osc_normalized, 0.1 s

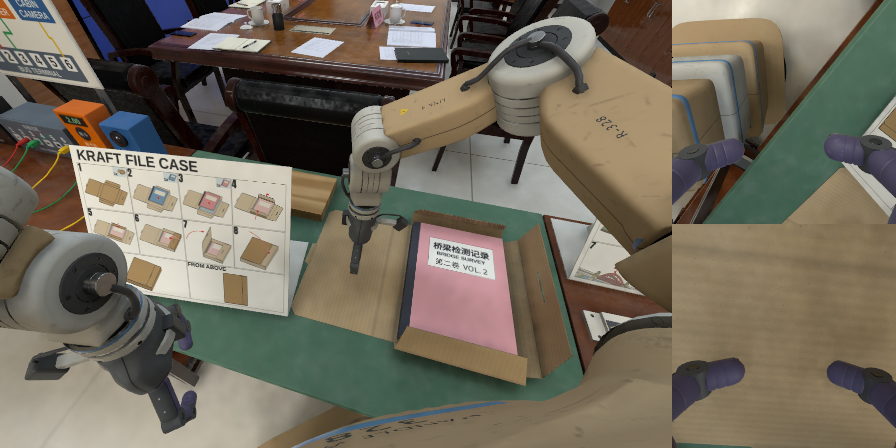R 421 -225 22, 0 3 -100, -82 58 2, 54, tips 0 -34 133, 0 36 135. L 258 104 159, 0 -2 -100, 100 -1 0, 52, tips 0 34 133, 0 -34 133. Base. Head -23 49. Camera 94 -31 561, 61 -26 -75, -39 -92 0

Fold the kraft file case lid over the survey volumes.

[0.074, 0.060, 0.003, 0.066, -0.003, 0.126, 0.16, 0.000, 0.000, 0.000, 0.000, 0.000, 0.000, 0.000, 0.000, 0.000, 0.000, 0.000, 0.000, 0.17, 0.000, 0.000, 0.000, 0.000, 0.000, 0.000, 0.000, 0.000, 0.000, 0.000, 0.000]
